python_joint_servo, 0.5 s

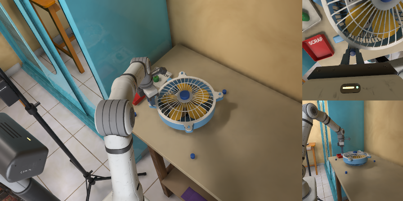R joints -38 21 99 -1 60 53, 474 315 106, 2 -1 -100, -26 -97 0, 17. Torso joints 371. Camera 20 -334 1095, 36 51 -78, 68 -72 -16
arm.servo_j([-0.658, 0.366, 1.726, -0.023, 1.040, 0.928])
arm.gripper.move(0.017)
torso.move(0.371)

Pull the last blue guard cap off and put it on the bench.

arm.servo_j([-0.667, 0.347, 1.701, -0.046, 1.082, 0.946])
arm.gripper.move(0.000)
